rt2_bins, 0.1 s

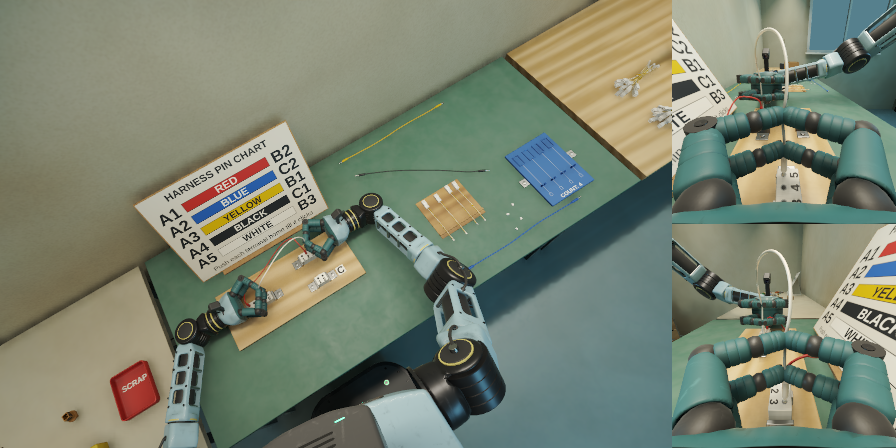R 526 -110 96, 0 100 9, 100 0 0, 0, tips 19 -4 109, 19 6 110, -19 5 110, -19 -5 110. L 481 24 96, -1 -100 9, -100 1 0, 0, tips 19 5 110, 19 -6 110, -19 -5 110, -19 5 110. Base. Camera 126 -109 1056, 39 -11 -92, -51 -85 -12

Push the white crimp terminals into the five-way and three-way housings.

0 128 128 126 128 128 128 255 128 128 128 128 128 128 128 128 128 128 128 128 128 128 126 128 128 128 254 128 128 128 128 128 128 128 128 128 128 128 128 128 128 128
